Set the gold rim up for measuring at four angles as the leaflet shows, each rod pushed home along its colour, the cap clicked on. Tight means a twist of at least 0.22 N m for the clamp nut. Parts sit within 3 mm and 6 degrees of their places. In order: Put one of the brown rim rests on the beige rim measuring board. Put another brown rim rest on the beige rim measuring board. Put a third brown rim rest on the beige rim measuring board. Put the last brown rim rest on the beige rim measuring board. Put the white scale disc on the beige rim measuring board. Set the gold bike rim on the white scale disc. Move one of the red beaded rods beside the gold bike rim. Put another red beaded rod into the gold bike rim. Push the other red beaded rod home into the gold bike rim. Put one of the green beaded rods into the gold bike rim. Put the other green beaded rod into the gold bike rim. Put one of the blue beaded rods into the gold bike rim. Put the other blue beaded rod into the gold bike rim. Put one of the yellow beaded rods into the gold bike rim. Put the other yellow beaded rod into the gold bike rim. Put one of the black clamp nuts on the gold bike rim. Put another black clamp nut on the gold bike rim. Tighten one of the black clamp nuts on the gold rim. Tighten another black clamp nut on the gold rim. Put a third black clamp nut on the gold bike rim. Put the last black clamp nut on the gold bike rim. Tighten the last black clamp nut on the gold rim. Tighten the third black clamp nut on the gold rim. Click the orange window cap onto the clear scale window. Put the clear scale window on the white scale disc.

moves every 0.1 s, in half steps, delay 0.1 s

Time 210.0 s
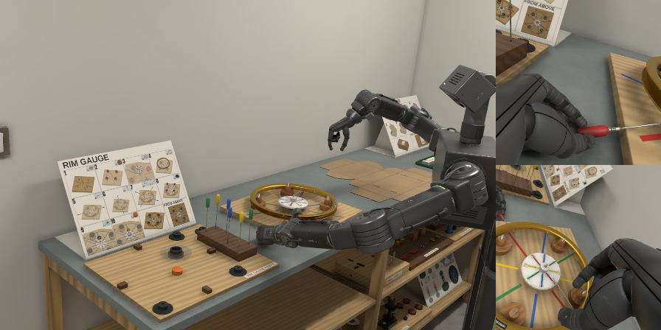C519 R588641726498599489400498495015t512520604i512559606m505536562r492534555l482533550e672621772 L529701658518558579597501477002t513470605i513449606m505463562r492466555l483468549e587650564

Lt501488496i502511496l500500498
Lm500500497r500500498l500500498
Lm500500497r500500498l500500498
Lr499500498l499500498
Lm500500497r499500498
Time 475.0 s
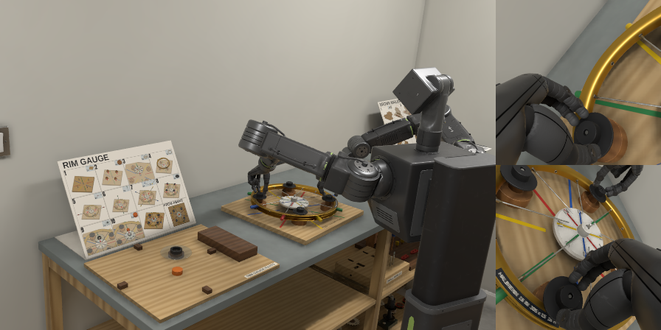C519 R586683718508600501400508502030t513518604i520561605m505561605r492534556l482533550e675610717 L521683713505600495562493422030t513482604i520440606m505439605r492466555l482467550e514610628

R504500499497362503500 L501498497501370502500e560486590
R502498495497358503500e423562496 L503498497499368503500e579470600
R500504496497378503500 L503504497499388503500e580472593
R500516496496420501500 L504516499499426503500
R500522496498482501500 L502520499499484503500
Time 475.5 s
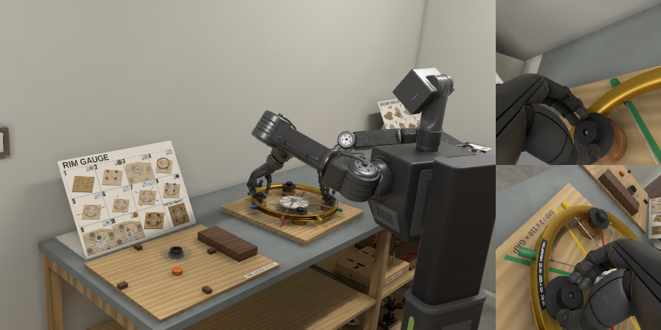C519 R586683718504600505437507423030t513518604i520561605m505561605r492534556l482533550e668626718 L521684713507600501600493494030t513482604i520440606m505439605r492466555l482467550e525606643

R501516497500550500500 L501516497498546501500
R501508497502600499500 L501510497498592501500e456506449
R502506499502630499500 L503510497497620499500i500499500e430536422
R501506502500636500500m500500501 L502510499497626499500e423554410
R499506503499632503500i500501501 L502510499499624498500e430558412
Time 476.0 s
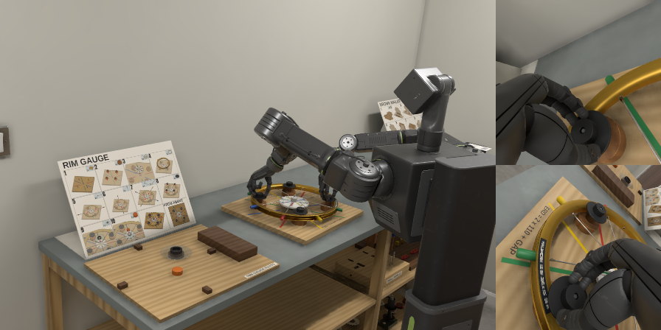C519 R586685718505600504419507441029t513518604i520560605m505561605r492534556l482533550e671625719 L521685713505600499596495471030t513482604i520439605m505440605r492466555l482467550e523606641

R501506502499626503500e504408488 L500508500499618498500m501499500e444554419
R503508501499620503500i499501501e494436490 L500508500499614498500e460538432
R504508500499618503500i499502501 L502508499500612500500
R503508501499624503500m500501501 L502508499500616500500
R503508501501632502500m500501501 L502508499500624500500
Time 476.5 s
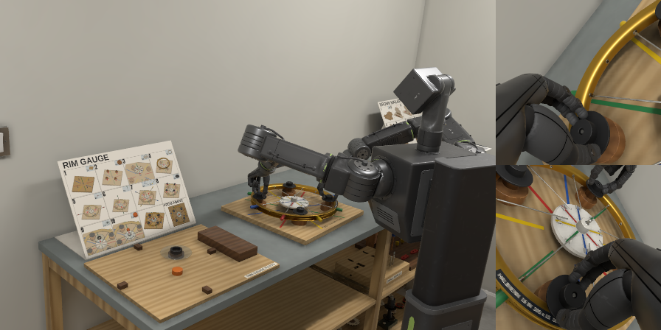C519 R586685718506600499403507522029t513518604i520560605m505560605r492534556l482533550e674610717 L522685713503600495546494411029t513482604i519440605m506440605r492466555l482467550e512614626

R501508504501640502500e433506494 L500508500500630500500i501498501
R501508502502644499500e411494486 L500508500500632500500m500499501
R501508502502644499500m500502500e387474472 L500508500500634500500i501497501
R503508501501644497500e372452454 L500508500501634497500i501496501m499498501
R504508500501644497500m500503501e364436434 L502508499501636497500
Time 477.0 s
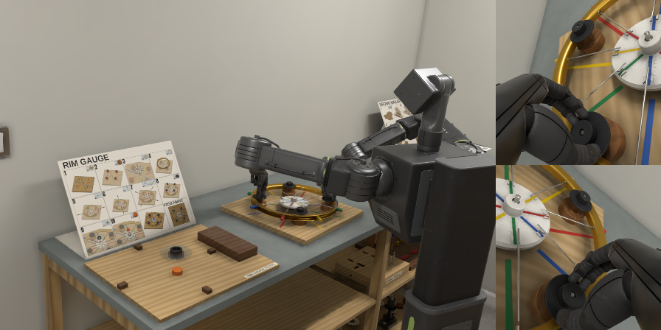C519 R585685718502600494458506591029t513518604i520560605m505559605r492534556l482533550e662610715 L521685713497600493464493407029t513482604i520441605m506440605r492466555l482467550e510622623

R506508500501644497500m500503501e366440424 L504508499501634497500i501496501e543540591
R506506500502614499500i499503501e396458434 L506508500501608497500
R504506500502572499500 L506508500499568498500
Ri499504501
Li501496501
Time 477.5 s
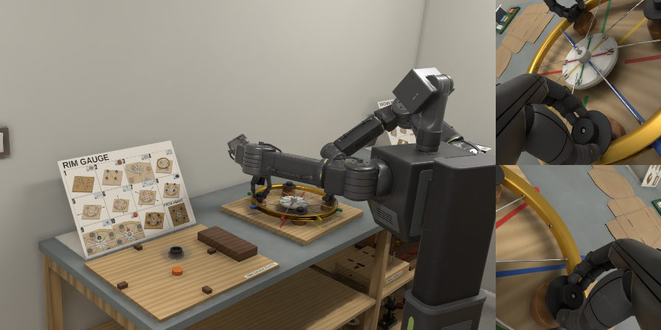C519 R585685718497600495539506592029t513518604i520558605m505561605r492534556l482533550e641599704 L521685713495600498409495459029t513482604i520440605m505440605r492466555l482467550e516629636

Ri499505501m500502501
R506506500i500506501 Li501495501
Li501494501m501497501
L504498499
Ri500506501 L506486498i501493501
L506482498500482500500
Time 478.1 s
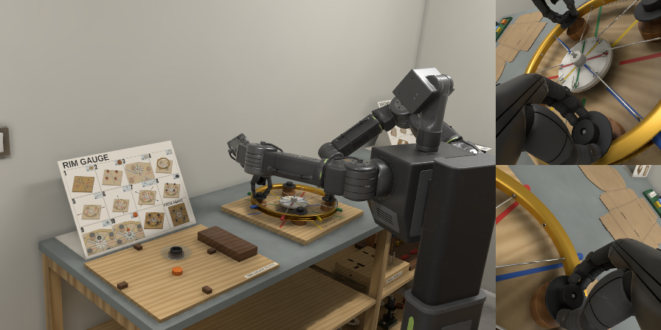C519 R585685718497600495544505590029t513518604i519559605m506561605r492534556l482533550e639599703 L521685713495600498407494464029t513482604i520441605m505440605r492466555l482467550e517629637

Ri500507501 L504482499501456502500i500497500
Ri500508500e499506503 L502488499500432500500i499503500m500501500e473480448
Ri501508500 L502494499500420500500i499504499m500502499e472478447
L504506499502434499500
Rm499501501 L504520499i500502500
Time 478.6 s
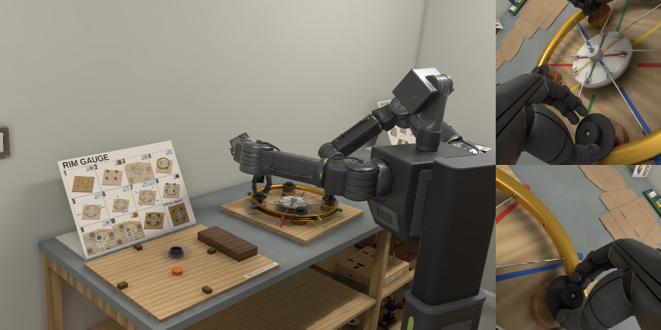C519 R585685718498600495544505590031t513518604i519562605m506561605r492534556l482533550e639599703 L521683713495600495421493439031t513482604i520438606m506438606r492466555l482467550e513626630

L504524499502500499500i500501500
L504518499500538500500
Ri500503501 L504510499500566500500
Ri500502501 L504508499498582501500e536520569
L504508499500570500500
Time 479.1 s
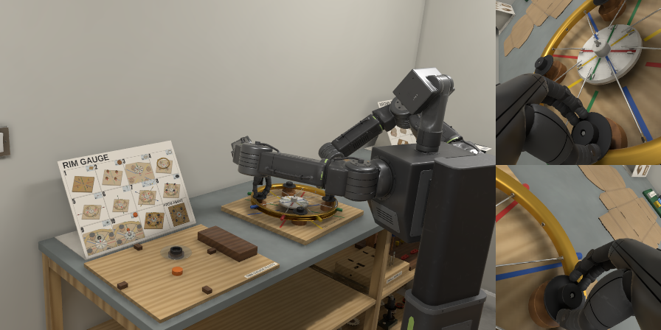C519 R585685718498600495544505590031t513518604i520563605m505561605r492534556l482533550e639599703 L521686713495600496422494438030t513482604i520440605m506439605r492466555l482467550e513628630

Ri500501501 Lm499500501
Li501499501
Ri500501501 L501508497498508501500
Ri500501500 Li501498501m500498501
hold
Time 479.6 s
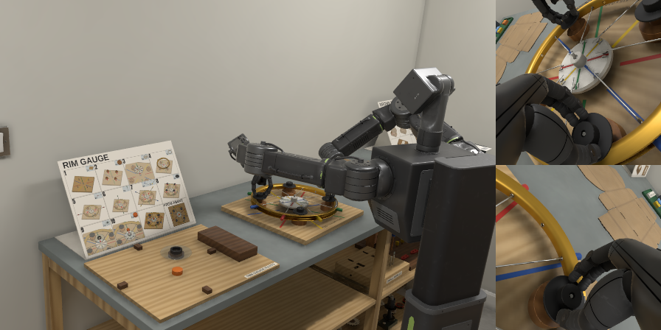C519 R585685718498600495544505590031t513518604i520562606m505561606r492534556l482533550e639599703 L522686713495600498407495463029t513482604i519441605m505440605r492466555l482467550e517629637

Ri499500500
R502500499500500500500 Li501497501
Ri499499500m500502500
Lm500498501
hold
Ri500498500m500499500 Lm500497501
